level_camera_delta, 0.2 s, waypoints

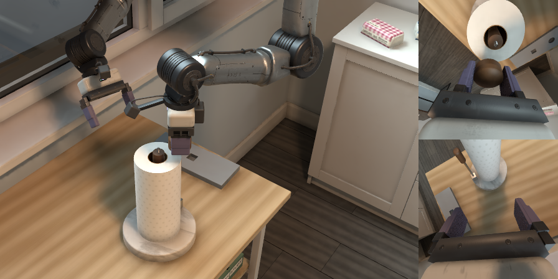R -196 822 1083, 40 74 -53, -80 0 -60, 94. L -27 760 919, 0 100 0, -7 0 100, 49. Base. Camera 1843, 3 63 77, 100 -5 0

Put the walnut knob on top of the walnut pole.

R500500500 L462489501500491500494 B500500500
